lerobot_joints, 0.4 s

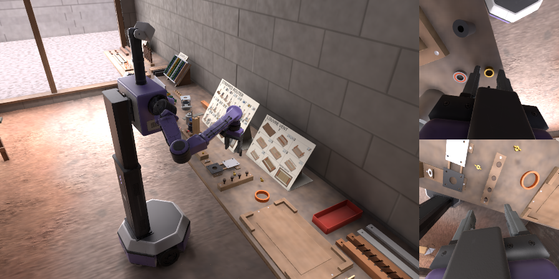R joints 135 115 58 120 27 138 112, 331 -500 253, 0 -1 -100, 42 -91 0, 64. L joints 41 74 99 127 -102 -82 -44, 325 268 25, 0 0 -100, -81 59 0, 38. Torso joints 812. Base. Camera -500 -1548 1131, 46 71 -52, 84 -55 -1
{"right_j1.pos": 135.4, "right_j2.pos": 115.4, "right_j3.pos": 58.1, "right_j4.pos": 120.4, "right_j5.pos": 26.7, "right_j6.pos": 138.0, "right_j7.pos": 111.6, "right_grip.pos": 68, "left_j1.pos": 41.2, "left_j2.pos": 74.0, "left_j3.pos": 99.3, "left_j4.pos": 127.1, "left_j5.pos": -101.5, "left_j6.pos": -81.6, "left_j7.pos": -44.0, "left_grip.pos": 40, "t1.pos": 812.2, "forward.pos": 0.0, "left.pos": 0.0, "turn_left.pos": 0.0}

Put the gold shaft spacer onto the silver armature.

{"right_j1.pos": 135.4, "right_j2.pos": 115.4, "right_j3.pos": 58.1, "right_j4.pos": 120.4, "right_j5.pos": 26.7, "right_j6.pos": 138.0, "right_j7.pos": 111.6, "right_grip.pos": 68, "left_j1.pos": 40.7, "left_j2.pos": 73.0, "left_j3.pos": 98.4, "left_j4.pos": 125.6, "left_j5.pos": -103.3, "left_j6.pos": -80.2, "left_j7.pos": -44.4, "left_grip.pos": 40, "t1.pos": 812.2, "forward.pos": 0.0, "left.pos": 0.0, "turn_left.pos": 0.0}
